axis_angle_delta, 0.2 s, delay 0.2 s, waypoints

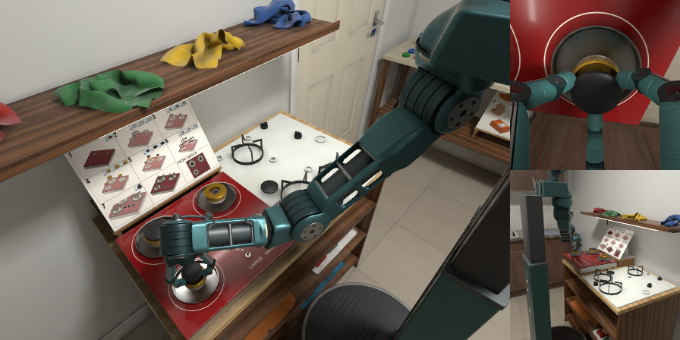R 385 440 132, 1 0 -100, -93 37 0, 48, tips 0 -32 153, 29 17 152, -28 16 153. Base. Camera -42 585 834, 55 -50 -67, -71 -70 -6

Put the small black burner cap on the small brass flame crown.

position: 0.0 0.0 -1.0; rotation: -0.06 -0.34 -0.94 0.7; gripper: 3.5; thumb: 0.0 1.0 -0.3; index: -1.3 -0.8 -0.4; middle: 1.3 -0.8 -0.5
base: 0.0 0.0 0.0
